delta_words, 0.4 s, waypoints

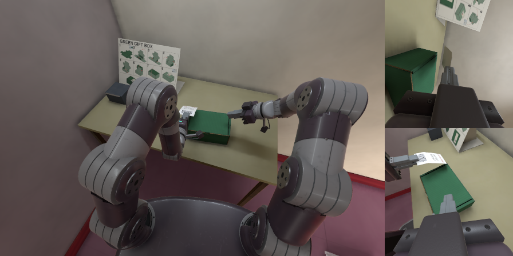R 180 558 498, -69 61 39, 50 1 87, 0. L -29 560 497, 20 21 96, 4 -98 20, 0. Base. Head 6 53. Camera 719, 0 80 60, 100 0 0

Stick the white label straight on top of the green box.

R left 9 down 1 away 33 tipnear 1 cw 2 tipright 3 L right 120 down 6 near 25 tipaway 1 ccw 1 close 1
